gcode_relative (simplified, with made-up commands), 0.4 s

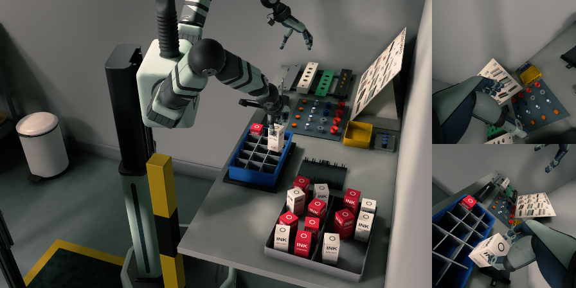R 403 -86 198, 0 -1 -100, 47 88 -1, 23, tips 12 15 104, 13 63 105, 5 38 52, -8 36 47. L 469 227 344, 0 0 -100, -100 0 0, 81, tips 13 10 103, 18 -89 104, 3 -89 105, -11 -90 102. Base. Camera 359 -1401 1076, -10 81 -58, 99 10 -3

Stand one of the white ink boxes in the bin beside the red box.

T1 G91 G1 X-49.8 Y78.9 Z-2.5 A-0.2 B0.4 C7.9 S6.6
T1 M100 (thumb) 1.1 11.4 -3.7
T1 M100 (index) 1.9 -12.1 -4.2
T2 G91 G1 X0.1 Y0.4 Z-0.1
